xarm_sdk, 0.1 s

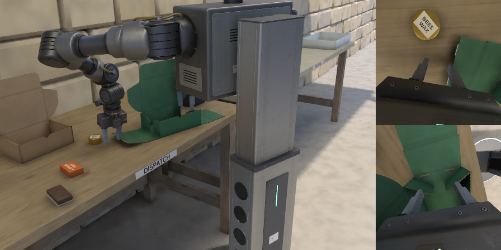R 487 -111 83, 0 0 -100, -100 -4 0, 77. L 467 282 32, 20 2 -98, 2 -100 -1, 48. Base. Camera -861 831 645, 76 -53 -37, -58 -81 -3
right.set_servo_cartesian([486.6, -111.4, 83.0, -179.7, -0.1, -87.7])
right.set_gripper_position(595)
left.set_servo_cartesian([467.1, 281.6, 32.1, -179.4, -11.8, 1.1])
left.set_gripper_position(371)
base.move(0.0, 0.0, 0.0)

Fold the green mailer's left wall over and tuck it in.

right.set_servo_cartesian([486.8, -112.9, 73.1, -180.2, 0.1, -87.9])
right.set_gripper_position(600)
left.set_servo_cartesian([466.6, 264.1, 53.7, -180.1, -15.4, 3.8])
left.set_gripper_position(384)
